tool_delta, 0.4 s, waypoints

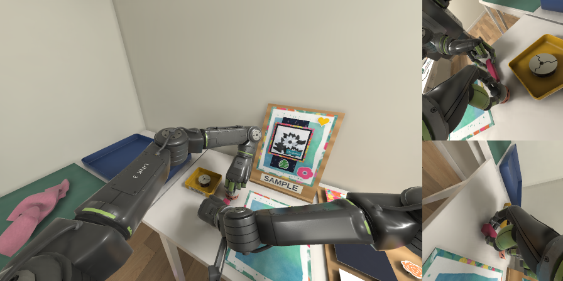R 15 474 279, 26 87 42, -85 0 53, 20, tips 15 29 124, 24 64 125, 6 64 125, -10 43 56, -22 42 51. L 85 448 385, 2 100 -1, 51 0 86, 19, tips 15 -28 124, 24 -62 126, 6 -61 125, -10 -43 56, -22 -42 51. Base. Camera 495, 0 51 86, 100 0 0

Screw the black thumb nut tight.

R500500500500500501486t502523492i498488496m499489496r500499500l501498501 L502500500499500459516t500509500i500489500m501488500r500500500l500500500 B500500500
